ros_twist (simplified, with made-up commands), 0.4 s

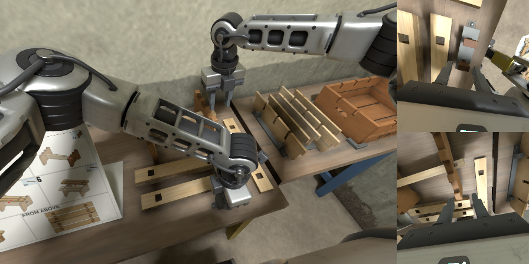R 505 -168 176, -1 -1 -100, 10 -99 0, 42. L 262 -121 63, 0 0 -100, -100 -7 0, 48. Base. Head -12 50. Camera 115 -16 529, 63 -13 -77, -21 -98 0

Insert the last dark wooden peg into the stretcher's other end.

right_twist: {linear: {x: 0.000, y: 0.000, z: 0.000}, angular: {x: 0.00, y: 0.00, z: 0.00}}
right_gripper: {position: 0.042}
left_twist: {linear: {x: -0.001, y: -0.001, z: -0.002}, angular: {x: 0.00, y: 0.00, z: 0.00}}
left_gripper: {position: 0.008}
cmd_vel: {linear: {x: 0.000, y: 0.000}, angular: {z: 0.000}}
head: {pan: 0.00, tilt: 0.00}
